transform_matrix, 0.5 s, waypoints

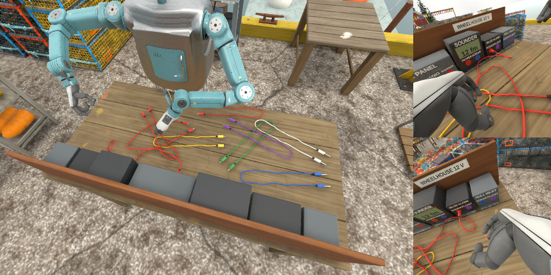R 453 -284 983, -1 82 -57, 73 -38 -56, 14, tips 17 26 106, 17 68 107, 6 43 74. L 415 41 890, -21 -39 -90, -96 26 12, 15, tips 17 -26 106, 17 -68 107, 6 -44 74. Base. Camera 863 424 1672, -49 -16 -86, -26 96 -3
right matrix: 0.678 0.735 -0.007 0.453 0.421 -0.381 0.823 -0.284 0.603 -0.561 -0.567 0.983; gripper: 0.014; thumb: 0.017 0.026 0.106; index: 0.017 0.068 0.107; middle: 0.006 0.043 0.074
left matrix: -0.185 -0.959 -0.215 0.415 -0.886 0.257 -0.385 0.041 0.425 0.119 -0.897 0.890; gripper: 0.015; thumb: 0.017 -0.026 0.106; index: 0.017 -0.068 0.107; middle: 0.006 -0.044 0.074
base: 0.000 0.000 0.000

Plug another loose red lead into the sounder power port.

right matrix: 0.679 0.734 -0.007 0.453 0.420 -0.381 0.824 -0.284 0.602 -0.562 -0.567 0.983
left matrix: -0.613 -0.727 -0.310 0.371 -0.647 0.687 -0.330 0.002 0.453 -0.002 -0.892 0.884; index: 0.017 -0.068 0.108
